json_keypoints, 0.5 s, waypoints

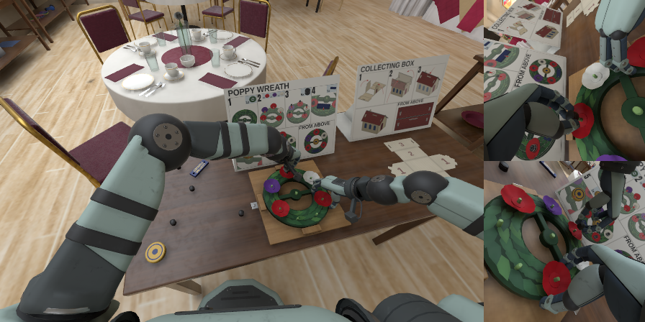R 407 -285 38, -1 1 -100, 85 52 -1, 56, tips 12 3 105, 20 71 105, 5 73 105, -8 36 48. L 514 -188 65, 1 0 -100, -68 73 -1, 12, tips 13 -28 105, 20 -53 105, 5 -51 105, -8 -36 48. Base. Camera 129 -7 604, 62 -3 -79, -5 -100 0
{"right": {"points": [408.4, -286.6, 158.4, 374.5, -305.3, 38.6, 439.5, -265.6, 38.2], "thumb": [12.4, 2.9, 104.6], "index": [20.3, 70.8, 105.4], "middle": [5.1, 72.6, 105.3], "ring": [-8.3, 35.7, 47.8]}, "left": {"points": [513.1, -188.2, 185.0, 503.6, -176.7, 64.9, 525.0, -199.8, 65.1], "thumb": [13.3, -27.9, 104.9], "index": [20.1, -52.9, 105.0], "middle": [4.9, -51.1, 105.1], "ring": [-8.2, -35.8, 48.1]}, "base": [0.0, 0.0, 0.000]}

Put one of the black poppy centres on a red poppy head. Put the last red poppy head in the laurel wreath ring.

{"right": {"points": [408.3, -286.4, 163.2, 369.7, -308.0, 43.4, 444.3, -262.3, 43.0], "thumb": [12.4, -0.8, 104.6], "index": [20.3, 78.7, 105.4], "middle": [5.1, 79.2, 105.3], "ring": [-8.2, 33.8, 54.8]}, "left": {"points": [515.1, -188.4, 180.7, 509.0, -181.0, 60.6, 522.6, -195.7, 60.7], "thumb": [13.1, -34.7, 102.5], "index": [19.7, -49.6, 104.1], "middle": [4.9, -48.6, 104.4], "ring": [-8.2, -35.3, 48.5]}, "base": [0.0, -0.1, 0.000]}
